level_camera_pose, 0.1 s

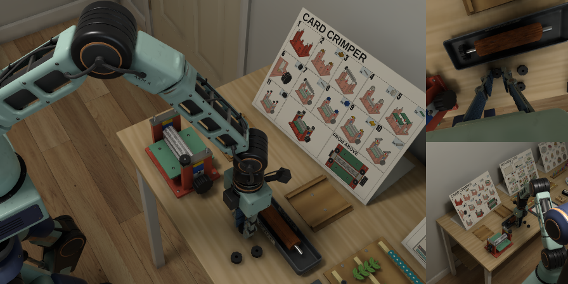R 77 1079 611, 1 100 0, 54 0 -84, 24. Base. Camera 1104, 0 78 62, 100 -1 0
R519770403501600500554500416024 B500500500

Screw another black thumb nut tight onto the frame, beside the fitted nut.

R519769403501600500554500416001
